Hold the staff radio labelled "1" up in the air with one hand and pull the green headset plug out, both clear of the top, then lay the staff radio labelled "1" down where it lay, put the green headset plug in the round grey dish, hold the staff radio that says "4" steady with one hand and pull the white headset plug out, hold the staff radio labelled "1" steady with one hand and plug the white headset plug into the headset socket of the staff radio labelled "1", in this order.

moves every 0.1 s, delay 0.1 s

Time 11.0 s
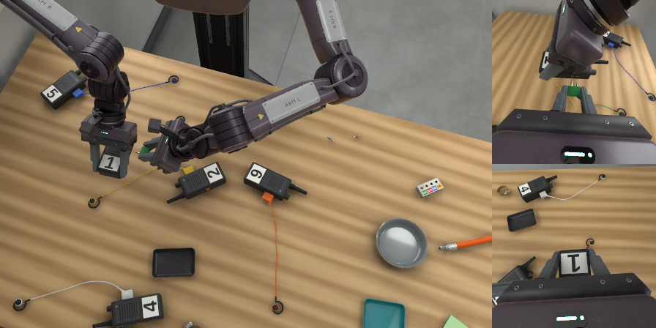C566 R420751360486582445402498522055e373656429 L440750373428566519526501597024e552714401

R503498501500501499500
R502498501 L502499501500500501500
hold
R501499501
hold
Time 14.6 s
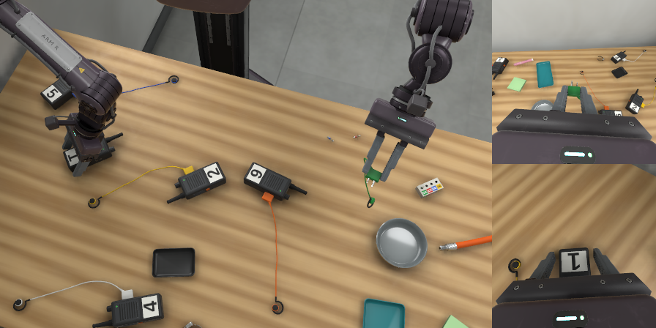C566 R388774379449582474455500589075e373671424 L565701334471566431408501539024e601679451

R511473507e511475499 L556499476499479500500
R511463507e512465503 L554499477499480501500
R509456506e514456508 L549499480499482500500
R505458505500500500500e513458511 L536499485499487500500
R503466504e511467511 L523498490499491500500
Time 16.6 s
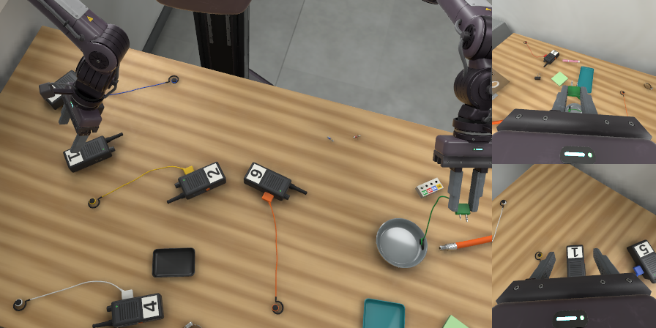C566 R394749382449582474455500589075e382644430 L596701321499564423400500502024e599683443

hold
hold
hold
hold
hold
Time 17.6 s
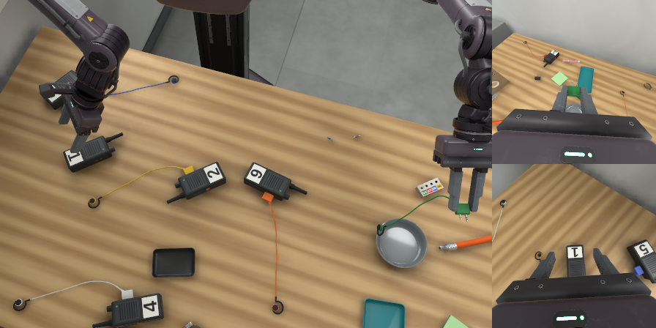C566 R394749382449582474455500589075e382644430 L596701321499564423400500502024e599683443

hold
hold
hold
hold
hold
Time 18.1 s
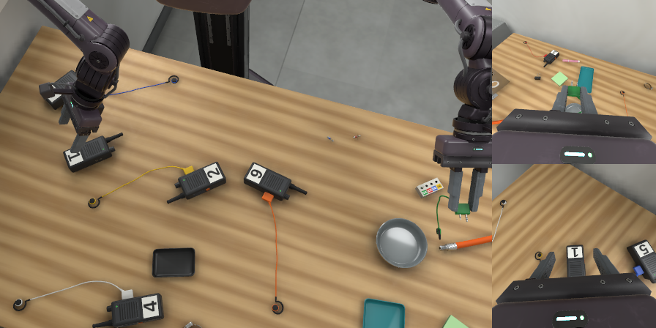C566 R394749382449582474454500589075e382644430 L596701321499564423400500502024e599683443

hold
hold
hold
hold
hold
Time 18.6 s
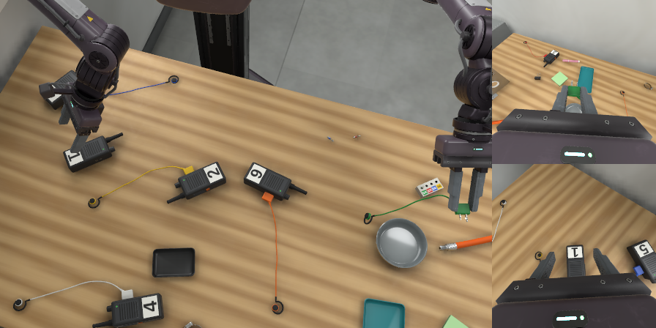C566 R394749382449582474454500589075e382644430 L596701321499564423400500502024e599683443

hold
hold
hold
hold
hold
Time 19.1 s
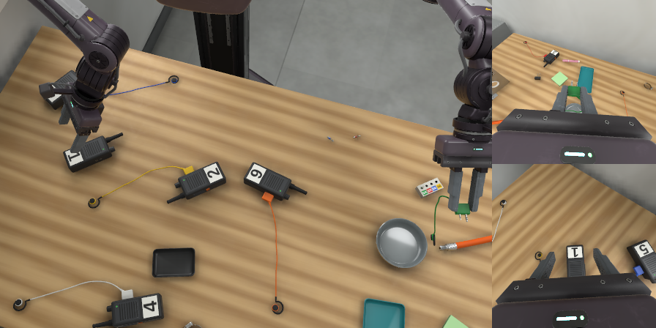C566 R394749382449582474454500589075e382644430 L596701321499564423400500502024e599683443

hold
hold
hold
hold
hold
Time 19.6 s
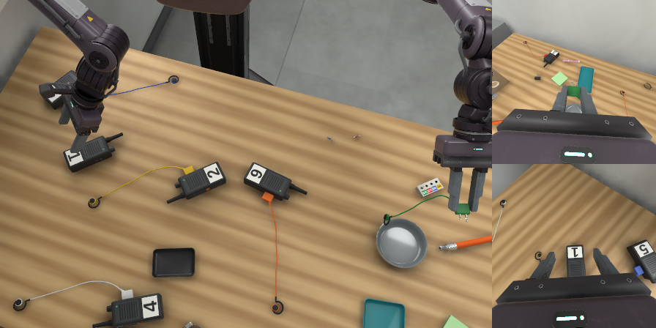C566 R394749382449582474455500589075e382644430 L596701321499564423400500502024e599683443

hold
L499503502
L498510502
L498520502
L499529502
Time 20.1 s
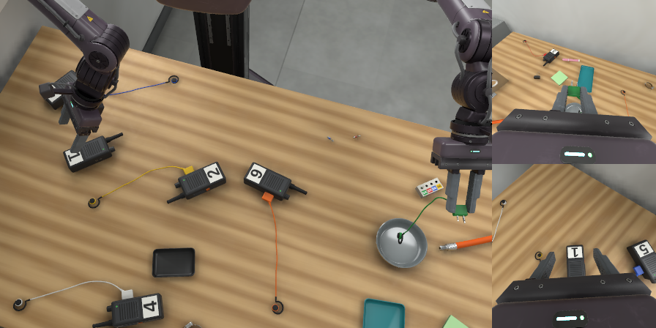C566 R394749382449582474455500589075e382644430 L596706321499564424400500502024e600683446

L499536501
L498542501
L498546502
L497547503
L495549503
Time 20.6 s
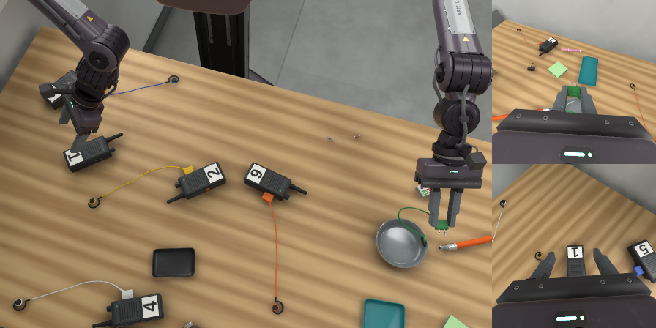C566 R394749382449582474454500589075e382644430 L595731321499564423400500502024e601682450

L494551502
L493552502
L494551503
L495546503
L495539503
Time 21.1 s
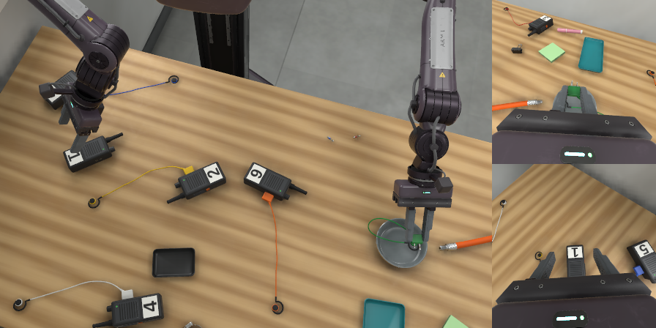C566 R394749382449582474454500589075e382644430 L592759322499564423400500502024e600687446

L496531502
L498524502
L498518502e497507492
L499514502
L499508500
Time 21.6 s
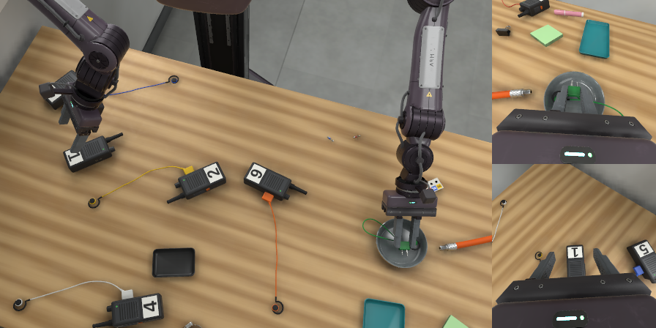C566 R394749382449582474454500589075e382644430 L591773322499564423400500502024e598692442

L499507502
hold
L500500501500499500516
hold
L499498501500500500500
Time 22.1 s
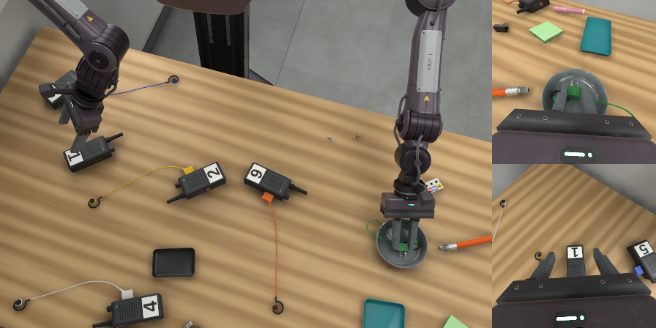C566 R394749382449582474455500589075e382644430 L591775322499564423400500501024e598693442

hold
hold
L500499501
L500498501
L499493502
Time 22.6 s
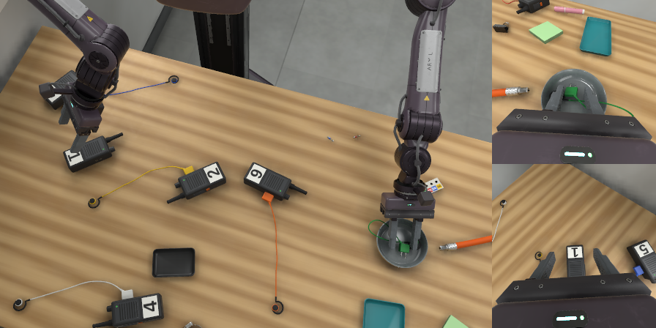C566 R394749382449582474455500589075e382644430 L591775322499564423400500501040e598693442

L499485503
L500472505
L500462506
L499460506
L498462506
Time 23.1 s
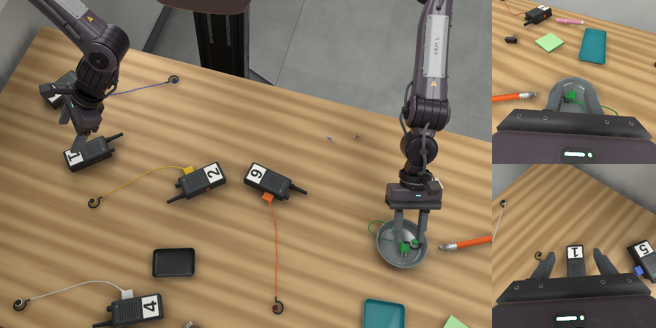C566 R394749383449582474454500589075e382644430 L592759324499564423400500501040e600685447

L498470504
L496478502500501500500
L486486501501504500500
L474491501501508499500
L459495501501512499500
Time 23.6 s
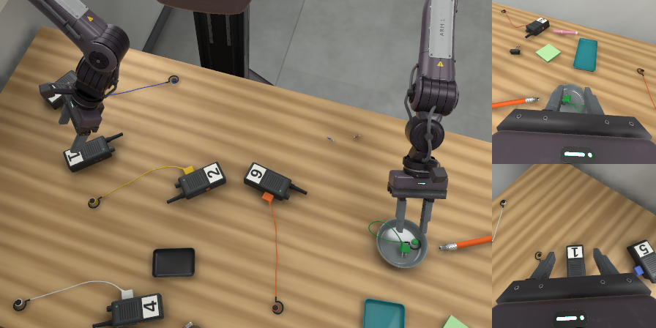C566 R394749382449582474455500589075e382644430 L585749325495565424400501508040e601682450

L447498502502516499500
L440499502502518498500
L440500502502518498500
L449500502502515499500
L462499502501511499500
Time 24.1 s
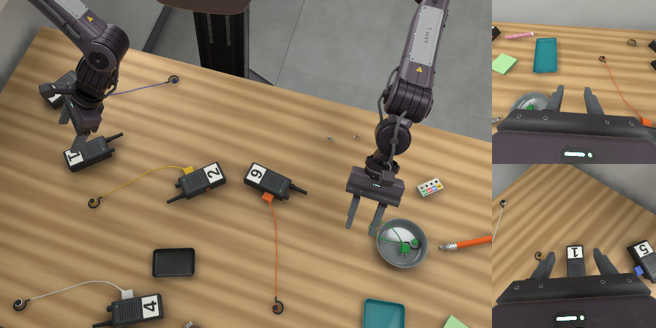C566 R393749382449582474455500589075e382644430 L556749325474568432407503538040e599688443

L476498502500507500500
L488499502500503500500
L496499502500501500500
hold
hold
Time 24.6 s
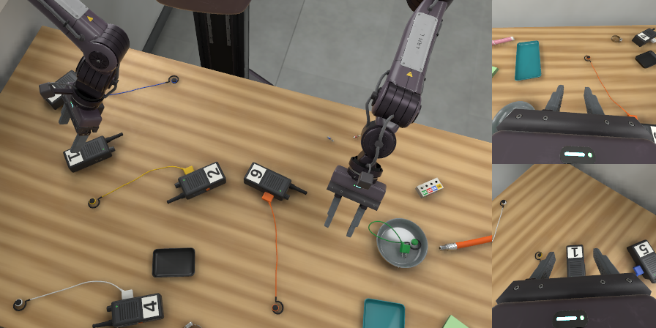C566 R394749382449582474454500589075e382644430 L549749325470568434410503544040e598690441

hold
L499499501
hold
hold
L499499500
